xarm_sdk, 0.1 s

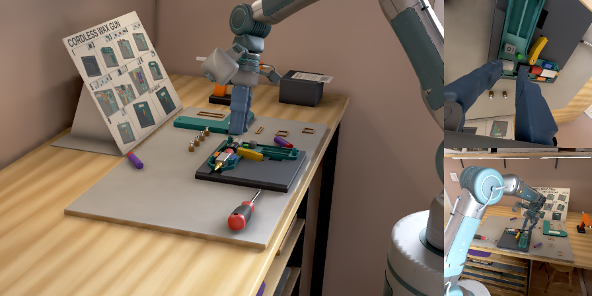R 544 -239 80, 1 31 -95, 2 95 31, 29. Base. Camera 202 1349 628, 22 -91 -35, -97 -25 5
arm.set_servo_cartesian([544.3, -239.4, 79.8, 161.9, 0.3, 178.6])
arm.set_gripper_position(278)
base.move(0.0, 0.0, 0.0)

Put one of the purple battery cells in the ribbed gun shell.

arm.set_servo_cartesian([575.1, -212.6, 93.4, 163.6, 1.3, 185.2])
arm.set_gripper_position(631)
